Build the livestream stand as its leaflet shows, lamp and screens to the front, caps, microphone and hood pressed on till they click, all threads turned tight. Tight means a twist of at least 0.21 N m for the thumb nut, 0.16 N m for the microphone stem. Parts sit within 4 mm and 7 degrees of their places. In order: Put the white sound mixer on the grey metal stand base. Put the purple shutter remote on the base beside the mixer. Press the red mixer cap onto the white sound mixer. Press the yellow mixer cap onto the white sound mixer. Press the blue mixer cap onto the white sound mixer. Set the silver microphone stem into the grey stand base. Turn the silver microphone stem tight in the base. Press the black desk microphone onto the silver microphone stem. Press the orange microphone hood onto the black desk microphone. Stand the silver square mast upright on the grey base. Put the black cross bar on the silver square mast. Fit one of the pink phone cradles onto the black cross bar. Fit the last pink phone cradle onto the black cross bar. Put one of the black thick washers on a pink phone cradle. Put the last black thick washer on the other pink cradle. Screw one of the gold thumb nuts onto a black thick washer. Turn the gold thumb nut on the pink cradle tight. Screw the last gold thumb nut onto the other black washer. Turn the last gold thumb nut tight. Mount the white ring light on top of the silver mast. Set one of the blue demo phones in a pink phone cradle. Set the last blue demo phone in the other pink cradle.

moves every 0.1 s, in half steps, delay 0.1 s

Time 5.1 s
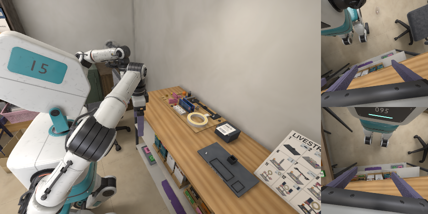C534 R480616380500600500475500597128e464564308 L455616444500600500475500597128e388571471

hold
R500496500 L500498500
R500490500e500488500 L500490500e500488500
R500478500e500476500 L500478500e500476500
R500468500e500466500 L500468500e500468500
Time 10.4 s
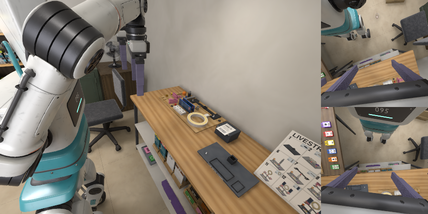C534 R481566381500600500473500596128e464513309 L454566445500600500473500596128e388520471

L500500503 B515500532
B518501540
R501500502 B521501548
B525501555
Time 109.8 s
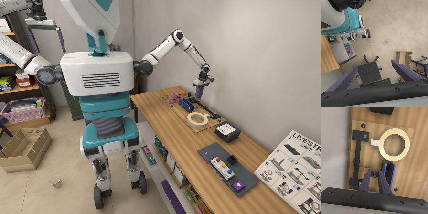C534 R588649505500600500411500454025e530537506 L334565486500600500405500468128e313520418

R469490485498502501500
R484500492498502501500
hold
hold
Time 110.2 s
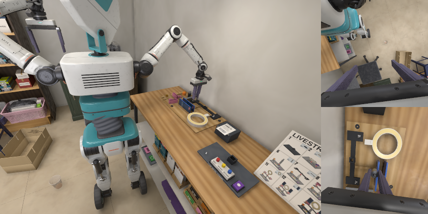C534 R582647503500600500410500456025e525531506 L334565486500600500405500468128e313520418

hold
B500500499
B500500493
B500500483
B500500471
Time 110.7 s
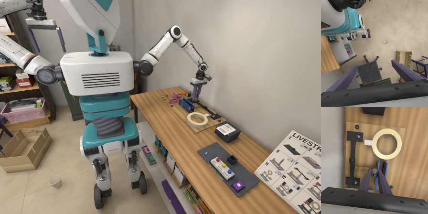C534 R583647502500600500410500457025e525531505 L335565487500600500405500469128e313520419

R502500499 L501500502 B500500459
B500500449
R500500497 B500500440
B500500433
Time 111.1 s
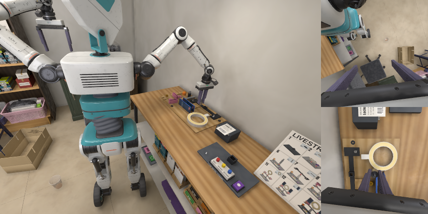C534 R591647482500600500405500468025e534531493 L343566498500600500402500481128e312520433

L503500500 B500500429
R501500498 B500500427
B500500426
B500500427
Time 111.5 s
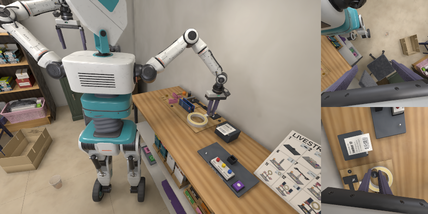C534 R599647445500600500401500489025e546531468 L360565515500600500400500502128e316520458

B500500431
B500500436
B500500444
B500500453
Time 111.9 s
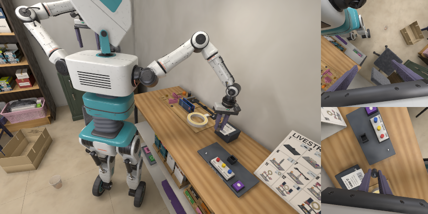C534 R598647408500600500401500511025e552531442 L381565527500600500403500524128e325520481

R499498502 L497500501 B500500463
B500500474
R499500502 L498500499 B500500487
R501500504 L498500500
